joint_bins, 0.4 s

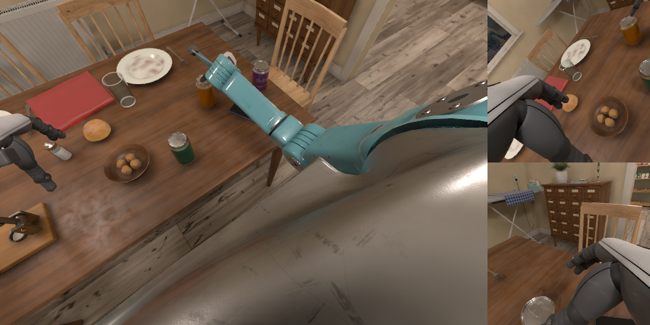R joints 31 12 -12 83 -22 -64 105, 648 -322 174, 69 17 -71, 25 -97 1, 89, tips 15 -5 125, 21 99 126, 4 99 125. L joints 55 36 -44 120 44 -93 38, 480 140 298, 0 0 -100, -94 34 0, 96, tips 15 12 123, 21 -106 124, 4 -106 125. Torso joints 358. Camera 103 -38 645, 37 -28 -88, -60 -80 0

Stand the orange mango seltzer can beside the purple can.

131 132 113 120 128 129 145 239 128 128 128 128 128 128 128 128 128 128 128 128 128 128 128 128 255 128 128 128 128 128 128 128 128 128 128
